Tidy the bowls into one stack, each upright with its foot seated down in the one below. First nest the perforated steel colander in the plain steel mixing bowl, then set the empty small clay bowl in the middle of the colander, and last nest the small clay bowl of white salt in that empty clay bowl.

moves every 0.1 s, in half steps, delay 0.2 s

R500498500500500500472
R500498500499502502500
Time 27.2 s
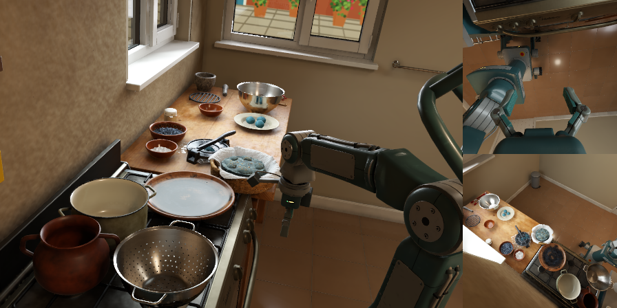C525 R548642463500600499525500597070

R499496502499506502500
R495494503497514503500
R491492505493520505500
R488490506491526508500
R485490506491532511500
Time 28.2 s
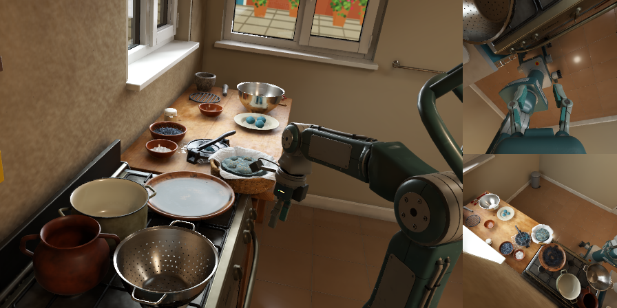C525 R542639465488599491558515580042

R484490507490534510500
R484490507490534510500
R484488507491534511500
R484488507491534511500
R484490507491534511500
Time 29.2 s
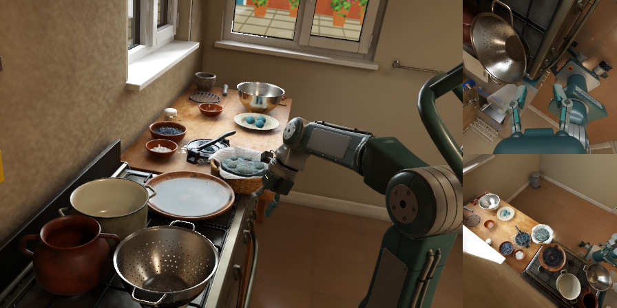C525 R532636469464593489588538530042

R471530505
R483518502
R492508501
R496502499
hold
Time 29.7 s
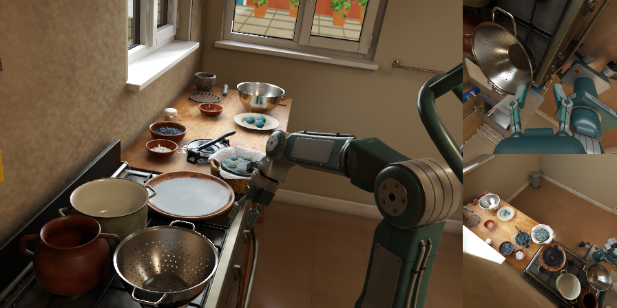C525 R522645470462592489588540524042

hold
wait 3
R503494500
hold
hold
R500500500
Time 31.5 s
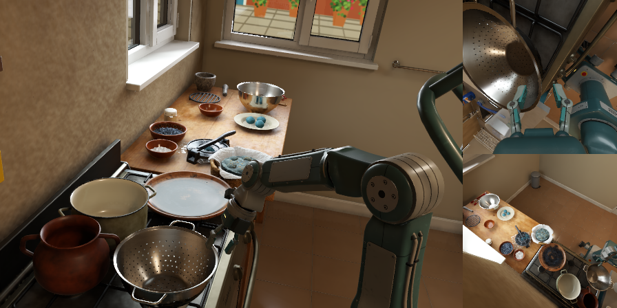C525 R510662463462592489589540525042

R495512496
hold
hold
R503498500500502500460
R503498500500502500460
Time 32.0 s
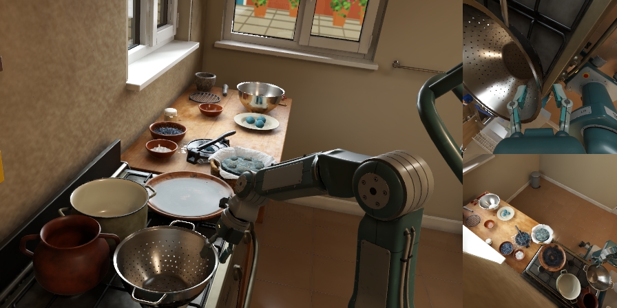C525 R508667463462592489588540525042

R500498500502500501460
R500496500502500501466
R500496500500500500500
R503498500
hold
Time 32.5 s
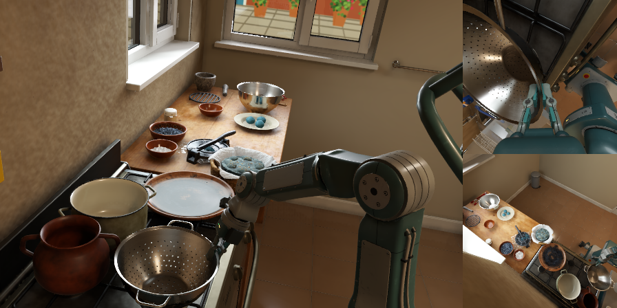C525 R508667463462592490589540524006

hold
hold
R500486500
R502470501
R501448506500506503500
R501430514499514504500
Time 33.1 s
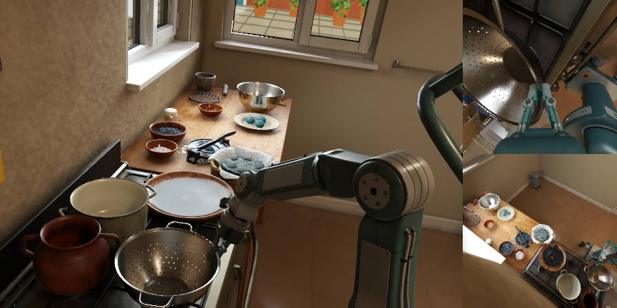C525 R508667463462592490589539524005

R504418527499524502500
R505414535499532502500
R503414541500534503500
R505416545500536503500
R507426549499538504500
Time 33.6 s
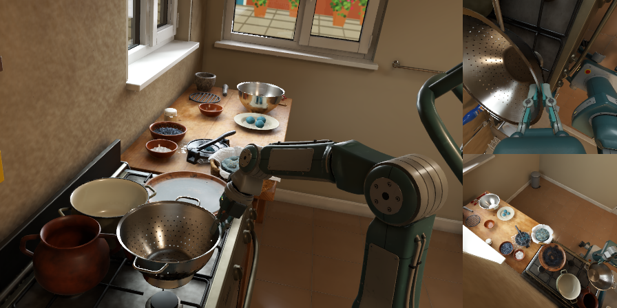C525 R509649468462593496592538509005

R506436553499538504500
R505448561500536503500
R507460565502536501500
R509474572500536503500
R508484576500536503500
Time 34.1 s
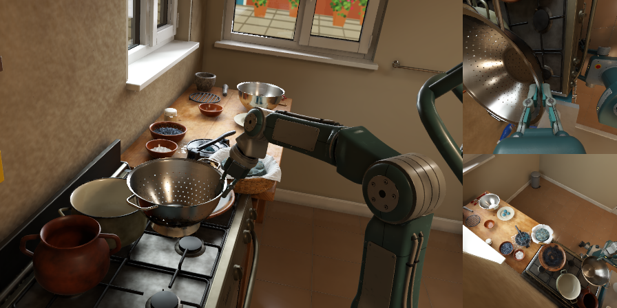C525 R510633481463593508590538479005

R507490580502538501500
R509494582502536501500
R510496580500536503500
R510496580503536503500
R508496573503534503500
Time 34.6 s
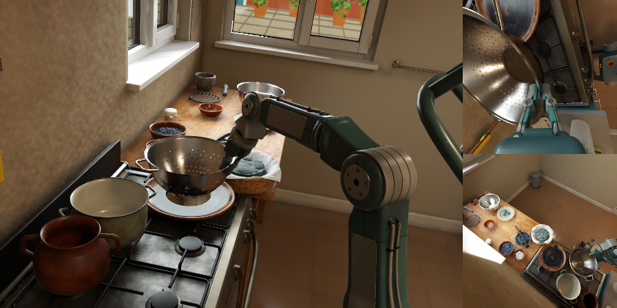C525 R511628503470593521576536446005

R507496565502530501500
R508494548502522501500
R505494529503514503500
R503492515
R502494507503502503500
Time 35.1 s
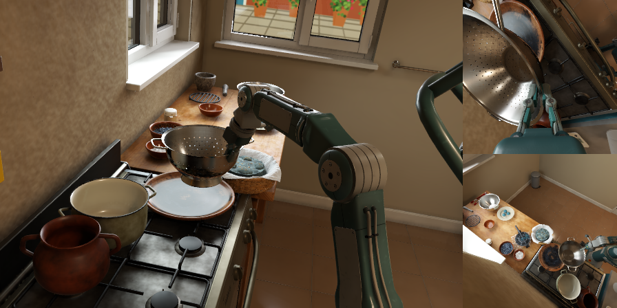C525 R513628523479594528557535426005

R502494501
hold
R501492496503500503500
hold
B500499500
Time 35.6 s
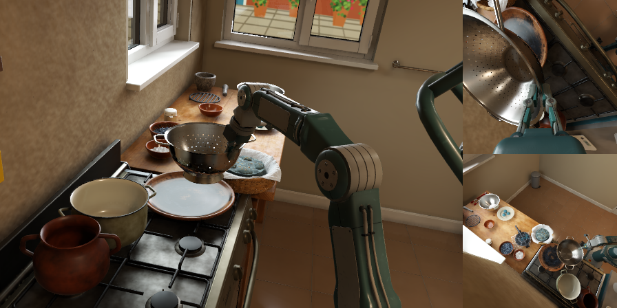C525 R514628525479593530554536424005

R501494498503500503500 B500492500
B499481501
B499474501
B499479501
hold
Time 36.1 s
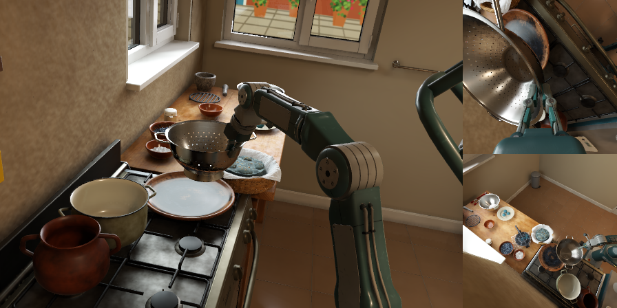C525 R514628528479593531554537425005

R501492493 B500500500
B500503500
B500500500
B500497500
B500494500
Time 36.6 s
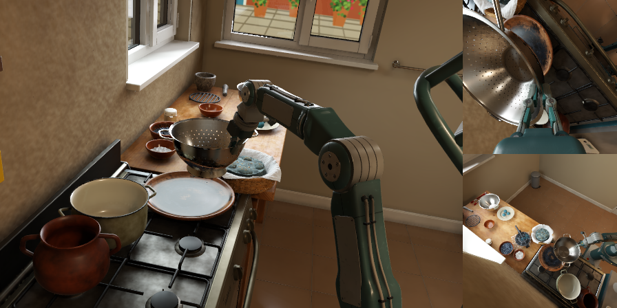C525 R516628533479593530554537425005

B499493500
B499492500
B499492500
B500493501
B500493501
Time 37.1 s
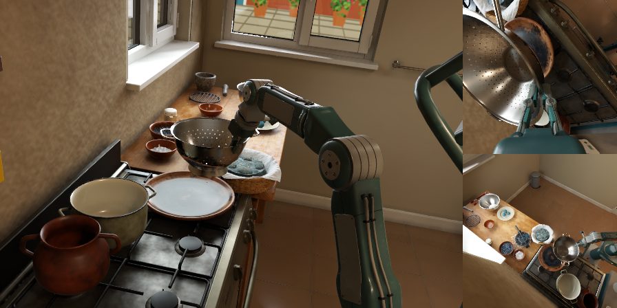C525 R517628536479593530554537425005

B500492500
B499491500
B499490500
B500490501
B500489501
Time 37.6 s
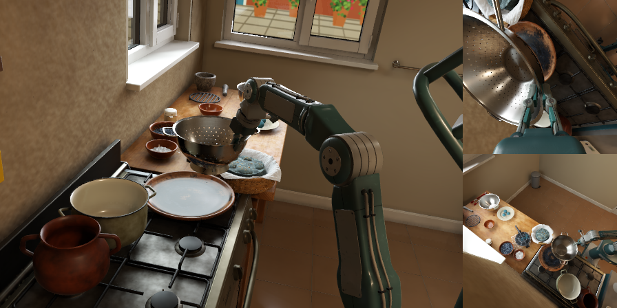C525 R518628541479593530554537425005

B500489500
B499489500
B499490501
B499490501
B500490500
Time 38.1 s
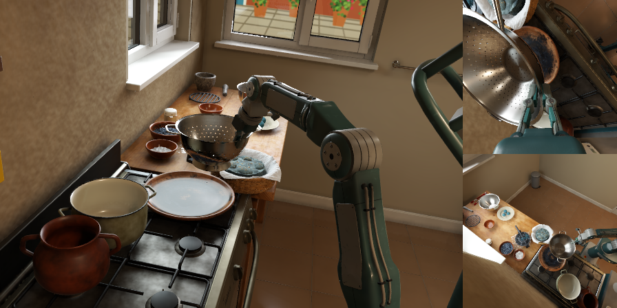C525 R519628546479593530555537425005

B500489500
B500489500
B499490500
B499491501
B499492501
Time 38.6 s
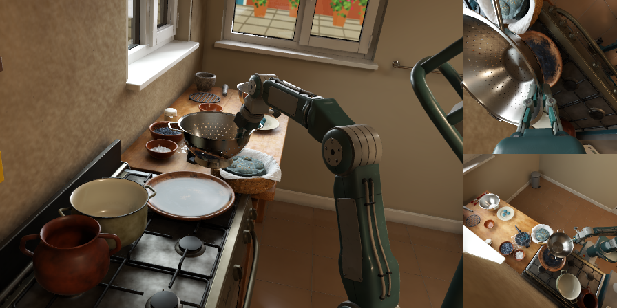C525 R521628552479593530555537425005

B500492500
B500492500
B500493500
B500494500
B500495500
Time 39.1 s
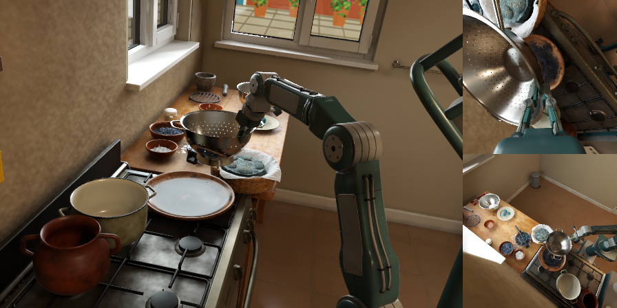C525 R522628556478593530555537425005

B500496501
B500497501
B500497500
hold
hold
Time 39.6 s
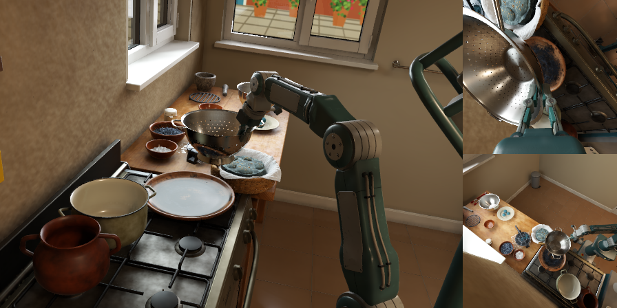C525 R522628558478593530555537425005

hold
hold
hold
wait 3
R503494497
hold
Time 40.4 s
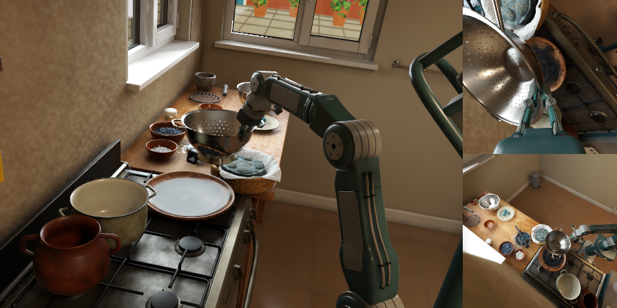C525 R523628558478593530555537425005

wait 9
B493498500
B479495500
B464492500
B459490500
B464491500
